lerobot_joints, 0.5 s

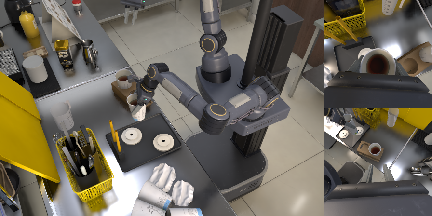R joints 56 2 22 83 15 77 98, 418 -419 1136, 40 36 -84, 68 -74 0, 30. L joints 10 69 73 91 80 -76 57, 561 -47 965, 48 -18 -86, -35 -93 0, 79. Torso joints 497. Base. Camera 831 863 2009, -27 -60 -75, -90 43 -2
{"right_j1.pos": 55.5, "right_j2.pos": 2.4, "right_j3.pos": 21.9, "right_j4.pos": 83.2, "right_j5.pos": 14.9, "right_j6.pos": 76.7, "right_j7.pos": 98.2, "right_grip.pos": 27, "left_j1.pos": 10.4, "left_j2.pos": 69.5, "left_j3.pos": 73.3, "left_j4.pos": 90.8, "left_j5.pos": 80.5, "left_j6.pos": -75.5, "left_j7.pos": 56.7, "left_grip.pos": 72, "t1.pos": 497.0, "forward.pos": 0.0, "left.pos": 0.0, "turn_left.pos": 0.0}

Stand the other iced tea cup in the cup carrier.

{"right_j1.pos": 55.5, "right_j2.pos": 2.4, "right_j3.pos": 21.9, "right_j4.pos": 83.3, "right_j5.pos": 15.0, "right_j6.pos": 76.6, "right_j7.pos": 98.1, "right_grip.pos": 27, "left_j1.pos": -1.2, "left_j2.pos": 73.2, "left_j3.pos": 72.9, "left_j4.pos": 86.0, "left_j5.pos": 81.1, "left_j6.pos": -76.0, "left_j7.pos": 54.2, "left_grip.pos": 69, "t1.pos": 497.6, "forward.pos": 0.1, "left.pos": -0.1, "turn_left.pos": 0.0}
